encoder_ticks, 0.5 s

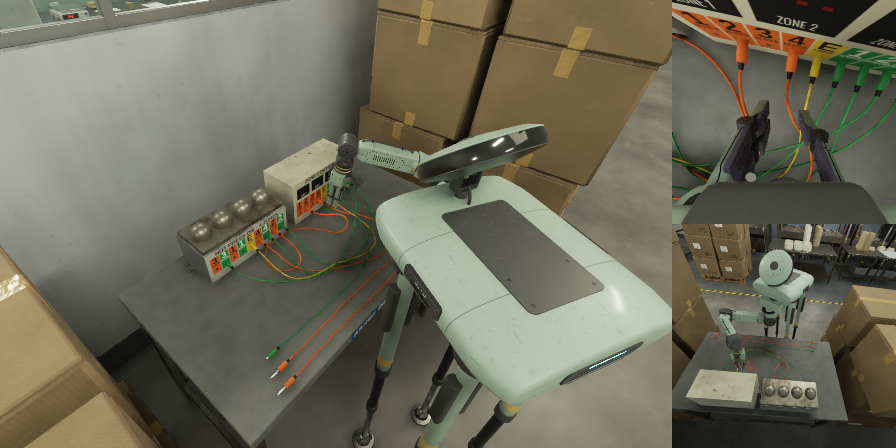R joints 50 101 -72 111 103 -93 25, 689 83 102, 13 10 -99, 63 -77 1, 37. Torso joints 581. Base. Camera -331 499 952, 69 -28 -67, -36 -93 3
2614,3200,1225,3316,3217,987,2336,37,581,0,0,2048

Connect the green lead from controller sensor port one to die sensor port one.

2538,3218,1266,3461,3289,993,2373,44,580,0,0,2048
